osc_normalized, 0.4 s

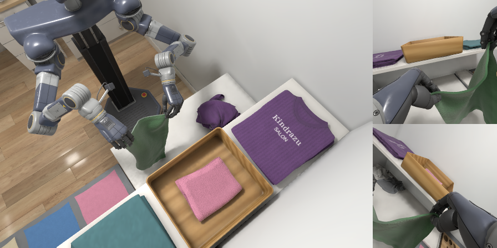R 615 -114 461, 27 7 -96, 93 25 28, 0, tips 14 43 122, 22 57 125, 4 56 125, -13 51 122, -27 53 109. L 578 78 368, 27 -52 -81, -96 -8 -27, 0, tips 15 -35 125, 20 -50 125, 5 -50 126, -13 -47 122, -27 -49 109. Base. Camera 963 -87 1286, -30 21 -93, 58 81 0

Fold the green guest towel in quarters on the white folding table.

[0.052, -0.027, -0.035, 0.008, -0.036, 0.000, 1.00, 0.000, 0.000, 0.000, 0.000, 0.000, 0.000, 0.000, 0.000, 0.000, 0.000, 0.000, 0.000, 0.000, 0.000, 0.000, 0.127, 0.124, 0.158, 0.292, -0.064, -0.083, 0.99, 0.000, 0.000, 0.000, 0.000, 0.000, 0.000, 0.000, 0.000, 0.000, 0.000, 0.000, 0.000, 0.000, 0.000, 0.000, 0.000, 0.000, 0.000]
